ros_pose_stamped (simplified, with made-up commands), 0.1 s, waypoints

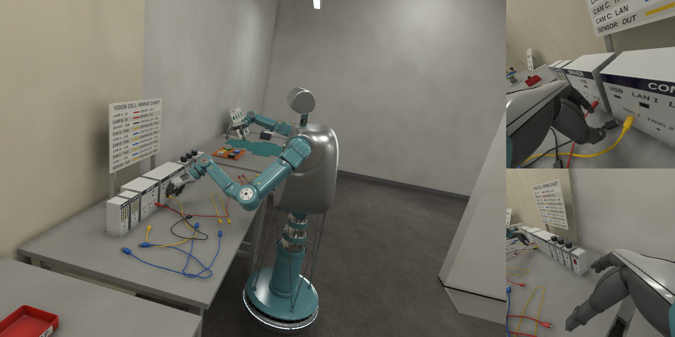R 517 -401 233, -23 63 -74, 94 35 0, 96, tips 15 -12 123, 21 106 124, 4 106 125. L 601 347 79, 37 -10 -93, -47 -88 -9, 23, tips 15 -19 124, 15 -70 125, 6 -43 74. Base. Camera 22 1563 694, 16 -94 -31, -97 -22 14
right_pose: {position: {x: 0.5166, y: -0.4014, z: 0.2325}, orientation: {x: -0.534, y: -0.766, z: -0.204, w: 0.293}}
right_gripper: {position: 0.0960}
right_thumb: {thumb_x: 0.0151, thumb_y: -0.0121, thumb_z: 0.1231}
right_index: {index_x: 0.0212, index_y: 0.1057, index_z: 0.1242}
right_middle: {middle_x: 0.0041, middle_y: 0.1064, middle_z: 0.1253}
left_pose: {position: {x: 0.6012, y: 0.3465, z: 0.0791}, orientation: {x: 0.950, y: -0.245, z: 0.193, w: 0.003}}
left_gripper: {position: 0.0228}
left_thumb: {thumb_x: 0.0149, thumb_y: -0.0188, thumb_z: 0.1245}
left_index: {index_x: 0.0150, index_y: -0.0700, index_z: 0.1255}
left_middle: {middle_x: 0.0064, middle_y: -0.0433, middle_z: 0.0742}
base: {forward: 0.0000, left: 0.0000, turn_left: 0.000}

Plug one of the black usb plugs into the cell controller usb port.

right_pose: {position: {x: 0.5171, y: -0.4007, z: 0.2325}, orientation: {x: -0.534, y: -0.767, z: -0.207, w: 0.291}}
right_thumb: {thumb_x: 0.0150, thumb_y: -0.0120, thumb_z: 0.1231}
right_index: {index_x: 0.0212, index_y: 0.1056, index_z: 0.1243}
right_middle: {middle_x: 0.0040, middle_y: 0.1063, middle_z: 0.1253}
left_pose: {position: {x: 0.6052, y: 0.3474, z: 0.0762}, orientation: {x: 0.951, y: -0.242, z: 0.194, w: 0.003}}
left_gripper: {position: 0.0195}
left_thumb: {thumb_x: 0.0152, thumb_y: -0.0229, thumb_z: 0.1245}
left_index: {index_x: 0.0150, index_y: -0.0703, index_z: 0.1254}
left_middle: {middle_x: 0.0064, middle_y: -0.0434, middle_z: 0.0743}
base: {forward: -0.0003, left: -0.0001, turn_left: 0.000}
